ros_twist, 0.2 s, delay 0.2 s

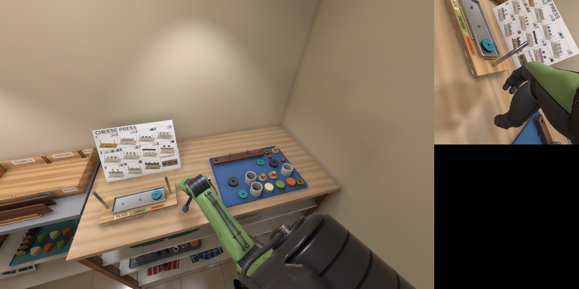R 521 -219 968, 4 -27 -96, 98 20 -2, 54, tips 15 12 124, 24 81 125, 6 81 125, -10 40 66. Base. Head -38 41. Camera 117 -52 1644, 59 -46 -66, -61 -79 0

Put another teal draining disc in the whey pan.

twist: {linear: {x: -0.096, y: -0.197, z: -0.006}, angular: {x: 0.08, y: 0.03, z: -0.94}}
gripper: {position: 0.054}
thumb: {thumb_x: 0.000, thumb_y: 0.000, thumb_z: 0.000}
index: {index_x: 0.000, index_y: 0.000, index_z: 0.000}
middle: {middle_x: 0.000, middle_y: 0.000, middle_z: 0.000}
ring: {ring_x: 0.000, ring_y: 0.000, ring_z: 0.000}
cmd_vel: {linear: {x: 0.000, y: 0.000}, angular: {z: 0.00}}
head: {pan: 0.00, tilt: 0.00}
